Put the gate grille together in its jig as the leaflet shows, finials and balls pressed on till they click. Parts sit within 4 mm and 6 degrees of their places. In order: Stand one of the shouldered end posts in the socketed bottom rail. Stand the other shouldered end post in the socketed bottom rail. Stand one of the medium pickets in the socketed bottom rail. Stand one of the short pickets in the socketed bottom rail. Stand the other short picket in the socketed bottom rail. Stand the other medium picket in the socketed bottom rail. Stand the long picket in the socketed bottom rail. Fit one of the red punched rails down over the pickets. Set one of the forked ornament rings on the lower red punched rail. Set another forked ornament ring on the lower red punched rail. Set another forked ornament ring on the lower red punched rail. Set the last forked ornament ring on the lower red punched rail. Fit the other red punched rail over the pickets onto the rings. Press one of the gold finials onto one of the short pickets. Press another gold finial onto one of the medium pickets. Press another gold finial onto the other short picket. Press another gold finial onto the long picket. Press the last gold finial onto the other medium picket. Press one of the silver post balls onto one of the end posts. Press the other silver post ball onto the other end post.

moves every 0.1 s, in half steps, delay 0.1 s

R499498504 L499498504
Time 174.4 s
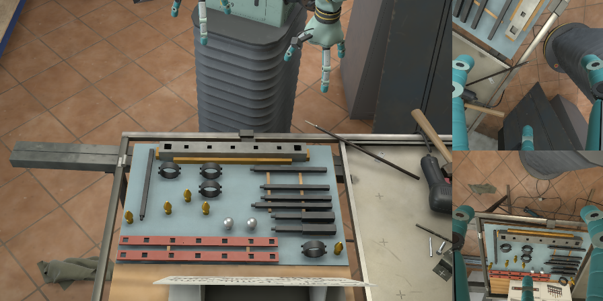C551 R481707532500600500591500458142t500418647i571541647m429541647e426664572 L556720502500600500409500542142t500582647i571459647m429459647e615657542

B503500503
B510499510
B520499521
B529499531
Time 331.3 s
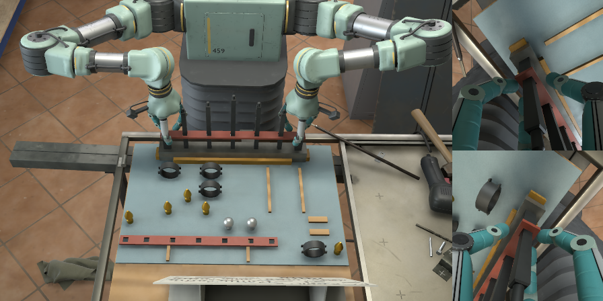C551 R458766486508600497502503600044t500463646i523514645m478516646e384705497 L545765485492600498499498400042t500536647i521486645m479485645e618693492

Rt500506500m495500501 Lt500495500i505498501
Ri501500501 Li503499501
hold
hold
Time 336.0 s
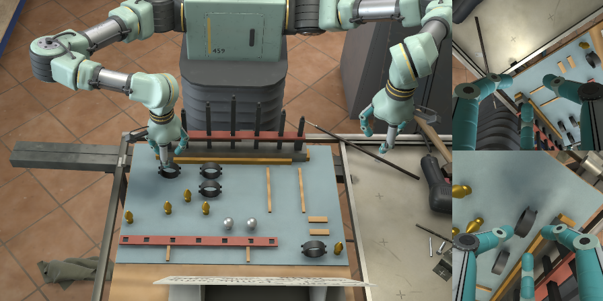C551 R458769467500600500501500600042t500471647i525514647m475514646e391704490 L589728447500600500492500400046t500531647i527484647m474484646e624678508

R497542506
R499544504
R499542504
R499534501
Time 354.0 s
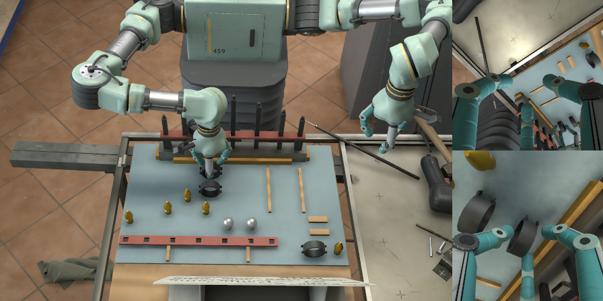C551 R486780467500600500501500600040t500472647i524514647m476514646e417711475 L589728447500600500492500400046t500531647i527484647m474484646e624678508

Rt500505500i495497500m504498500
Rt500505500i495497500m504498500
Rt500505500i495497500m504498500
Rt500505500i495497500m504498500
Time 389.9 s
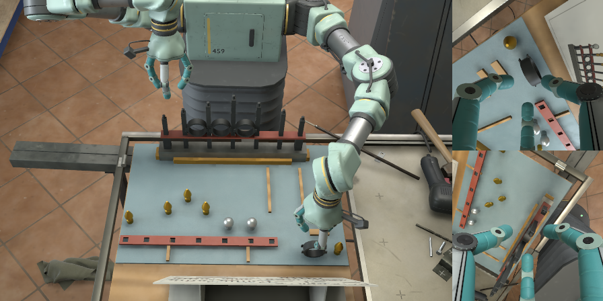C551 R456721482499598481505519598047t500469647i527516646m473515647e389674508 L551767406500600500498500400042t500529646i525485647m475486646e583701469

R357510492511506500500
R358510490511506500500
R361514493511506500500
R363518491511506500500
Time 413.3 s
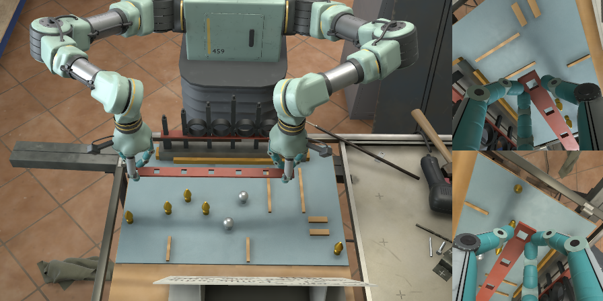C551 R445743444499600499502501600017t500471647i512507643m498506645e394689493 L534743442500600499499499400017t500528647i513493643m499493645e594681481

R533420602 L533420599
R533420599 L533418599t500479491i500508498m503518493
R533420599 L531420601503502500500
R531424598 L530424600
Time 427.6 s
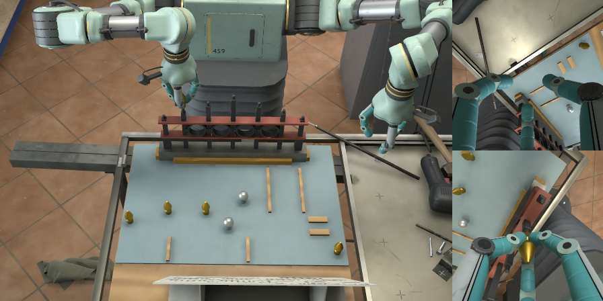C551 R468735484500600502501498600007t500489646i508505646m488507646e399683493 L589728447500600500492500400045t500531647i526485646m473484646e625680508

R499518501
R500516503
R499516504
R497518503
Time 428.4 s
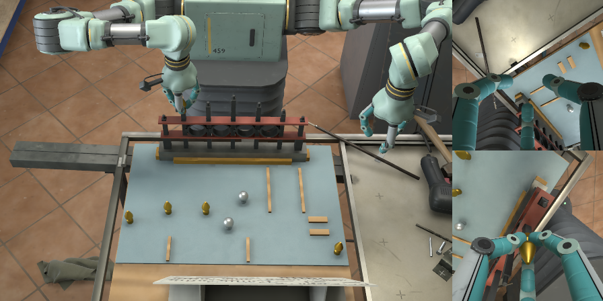C551 R468739484500600502501498600007t500490645i508505646m488507645e399685491 L589728448500600500492500400045t500531647i526485646m473484646e625680508

R496492502
R497484503
R497476503
R499476504 L499496504500500500500
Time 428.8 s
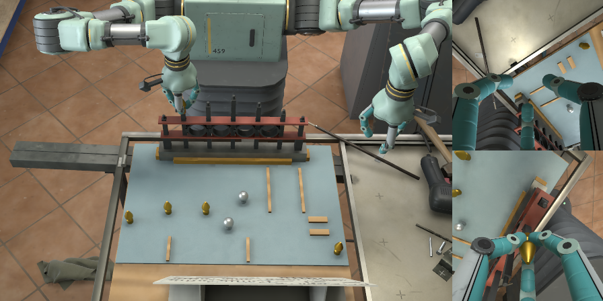C551 R468739483499600502501498600007t500490645i508505646m488507645e399684492 L589728447500600500492500400045t500531647i526485646m473484646e625680508

hold
hold
hold
R499496501501500499500t499523485i470484474m530481475
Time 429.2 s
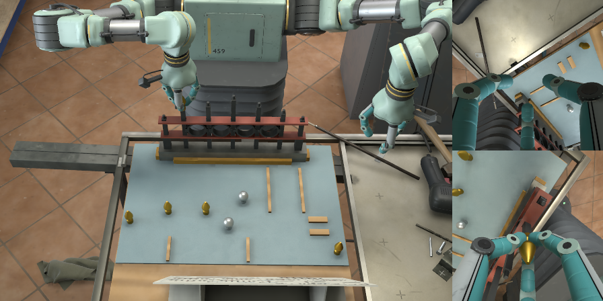C551 R468736484499600502501498600007t500490645i508505646m488507645e399683492 L589728447500600500492500400045t500531647i526485646m473484646e625680508

hold
hold
R499502504
R499506504
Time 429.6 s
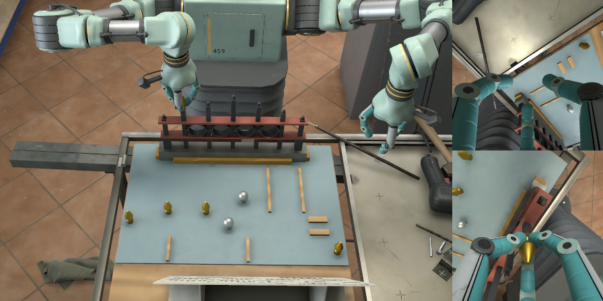C551 R468736484500600503501497600007t500490645i508505646m488507646e399683492 L589728447500600500492500400045t500531647i526485646m473484646e625680508

R497512503
R499512501t499518489i476488482m524485482
Rt500506497i491495495m509494495
Rt500499500i501500500m499500500
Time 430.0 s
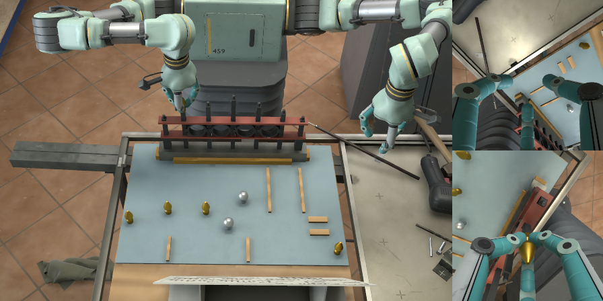C551 R468738484500600503501497600007t500489645i508505646m488507646e399685492 L589728447500600500492500400045t500531647i526485646m473484646e625680508

Rt500498500i502501500m499501500
Rt500497500i502502500m498502500
Rt500497499i503502499m497502499
Rt500490500i511506500m492505500
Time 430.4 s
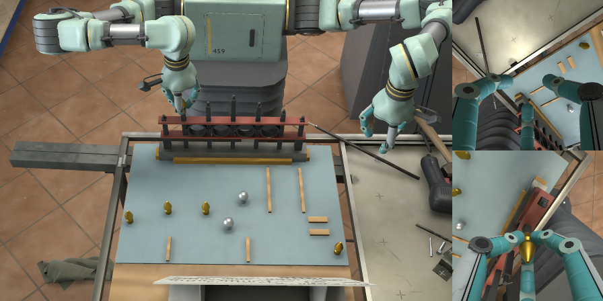C551 R468739484500600503501497600014t500486646i511507646m485509646e399685492 L589728447500600500492500400045t500531647i526485646m473484646e625680508

Ri510505500
Rt500493501m495503501
Rm499500501
Ri501501500m501499500
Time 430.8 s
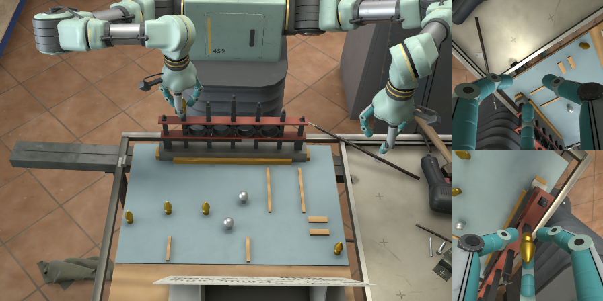C551 R468739484500600503501497600033t500476646i521512646m478513647e399685492 L589728447500600500492500400045t500531647i526485646m473484646e625680508

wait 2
R497486503
R497472503
R500450500
R501436493
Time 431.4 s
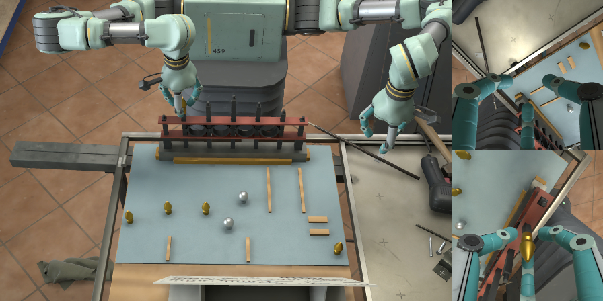C551 R468736484500600503501497600032t500476646i521512646m479512646e399683493 L589728447500600500492500400045t500531647i526485646m473484646e625680508

R508444474
R514466453
R523506429499500501500
R528540411
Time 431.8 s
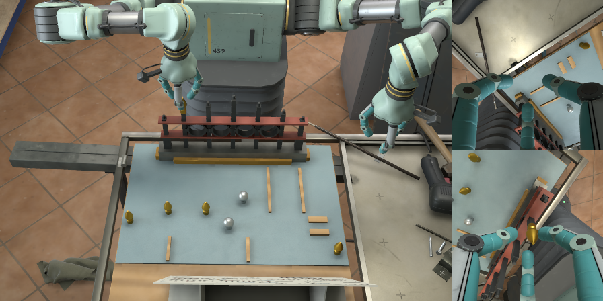C551 R470729479500600503501497600032t500476646i521512646m479512646e402679492 L589728447500600500492500400045t500531647i526485646m473484646e625680508

R531568403497500500500
R532582401
R530590404
R528592406
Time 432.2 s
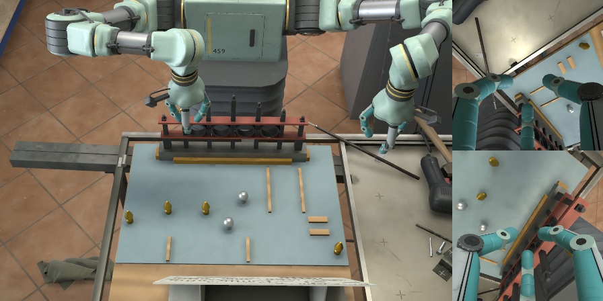C551 R475739463500600503501497600032t500476646i521512646m479512646e410686484 L589728447500600500492500400045t500531647i526485646m473484646e625680508

R528596409496500499500
R528598411
R527602416
R525600421
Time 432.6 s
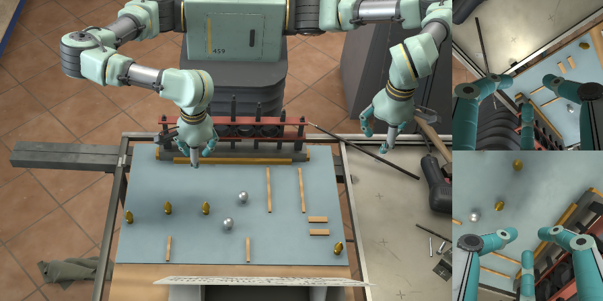C551 R480755448500600502501498600032t500476646i521512646m479512646e417695477 L589728447500600500492500400045t500531647i526485646m473484646e625680508

R521590431497500500500 L497496503
R517572447
R509546467
hold
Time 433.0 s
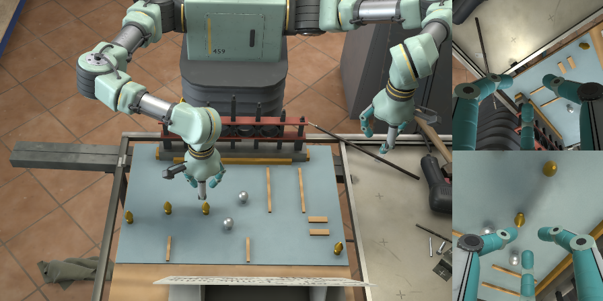C551 R484769437500600501501499600032t500476646i521512646m479512646e424704473 L589728447500600500492500400045t500531647i526485646m473484646e625679508

hold
hold
hold
hold
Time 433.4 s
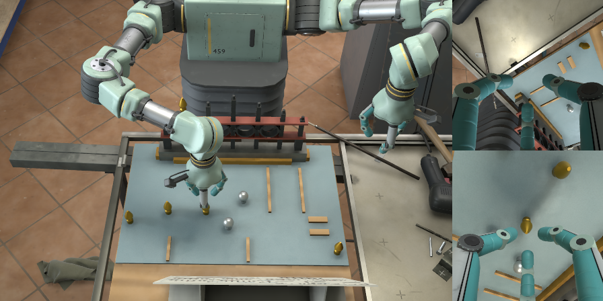C551 R484771436500600500501500600032t500476646i521512646m479512646e424705473 L589728447500600500492500400045t500531647i526485646m473484646e625679508

R499508501
R497518503499500499500
R497530503
R496536504
R496538504
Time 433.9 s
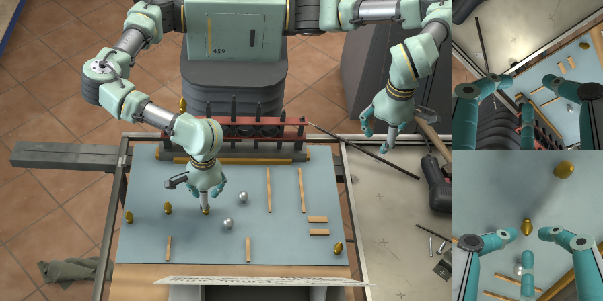C551 R484774435500600500501500600032t500476646i521512646m479512646e424707473 L589728447500600500492500400045t500531647i526485646m473484646e625679508

R496538504
R497534503
R499534501
R499528501
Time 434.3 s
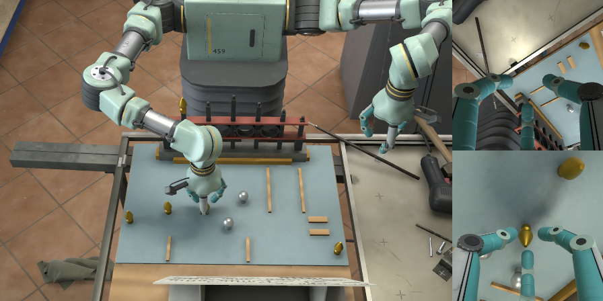C551 R484780436500600500501500600032t500476646i521512646m479512646e424711472 L589728447500600500492500400045t500531647i526485646m473484646e625679508

R499522501t500504500i497498500m503498500
R497514503t500505500i496498500m504498500
R497508503m504498500
Rt500505500i496498500m504498500
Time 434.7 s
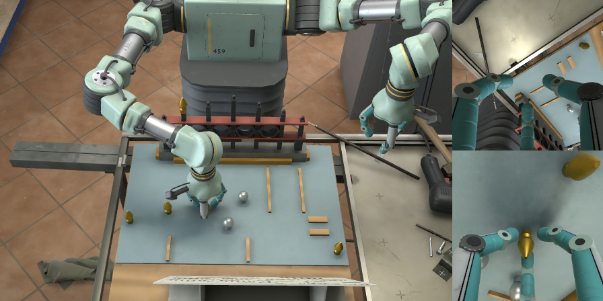C551 R484784435500600500501500600026t500480646i518511646m482511647e424714472 L589728447500600500492500400045t500531647i526485646m473484646e625679508

Rt500505500i496498500m504498500
Rt500505500i496498500m504498500
Rt500505500i496498500m504498500
Rt500505500i496498500m504497500
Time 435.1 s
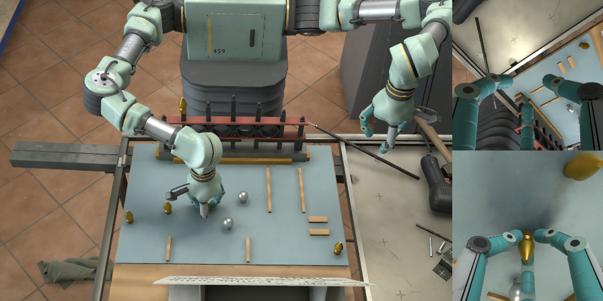C551 R484785436500600500501500600016t500485647i514509646m486508647e424714472 L589728447500600500492500400045t500531647i526485646m473484646e625679508

Rt500503500i496497500m504497500
R497490503t500499500i496497500m500500499
R497478503t500506497i494496497m507496496
R499454504t500516491i482490488m520489487
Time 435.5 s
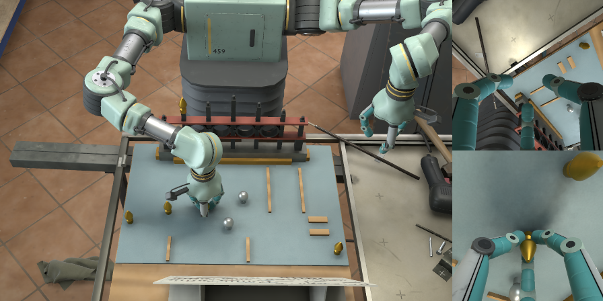C551 R484784436500600500501500600012t500486647i512507647m487508647e424713472 L589728447500600500492500400045t500531647i526485646m473484646e625679508

R500428506t500525485i473485478m529483478
R501404517t500520489i478488484m524486484
R500390533
R500386558t500518490m523485484
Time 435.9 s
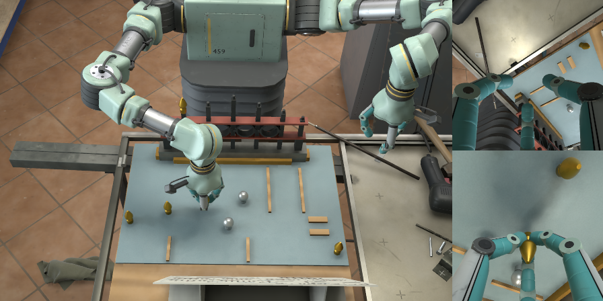C551 R484773436500600500501500600008t500490646i510506646m489507646e423705473 L589728447500600500492500400045t500531647i526485646m473484646e625679508

R501390581
R501394598
R502396606t500518489
R502398609t500521487i476487481m526484480
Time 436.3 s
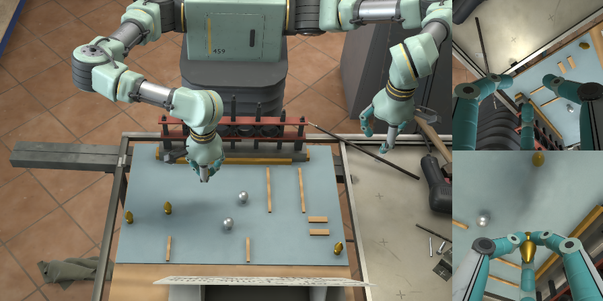C551 R484756449501600499501501600008t500490646i510506646m489507646e418694478 L589728447500600500492500400045t500531647i526485646m473484646e625679508

R503398610t500523485i473485478m529482477
R502398609t500525483i471484475m531481474
R502398609
R502402606
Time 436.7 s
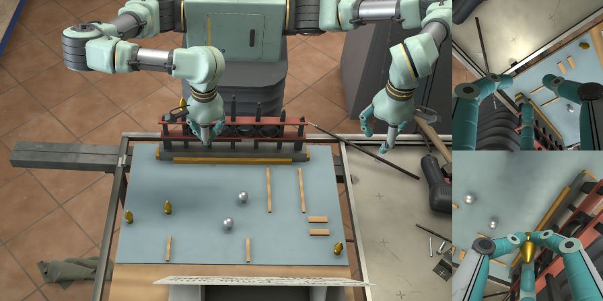C551 R485740466501600499501501600007t500490646i510506645m489507646e416683483 L589728447500600500492500400045t500531647i526485646m473484646e625679508

R502412600m531480474
R500432585
R499458562
R500480538
